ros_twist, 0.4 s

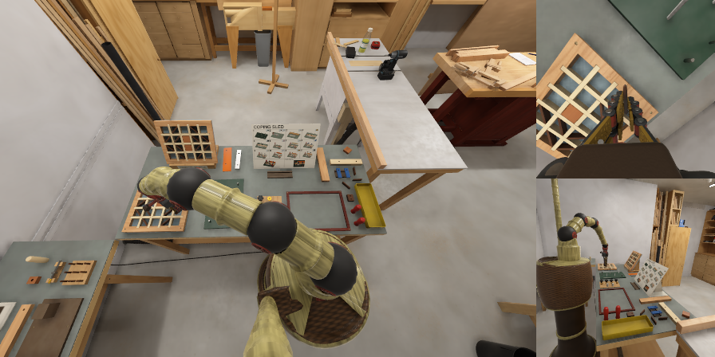R 487 594 946, 0 0 -100, -82 -58 0, 7. Base. Camera 44 187 1890, 48 -11 -87, -22 -98 1

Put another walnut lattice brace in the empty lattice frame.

twist: {linear: {x: 0.018, y: 0.071, z: -0.041}, angular: {x: 0.01, y: 0.00, z: -0.05}}
gripper: {position: 0.000}
cmd_vel: {linear: {x: 0.000, y: 0.000}, angular: {z: 0.000}}
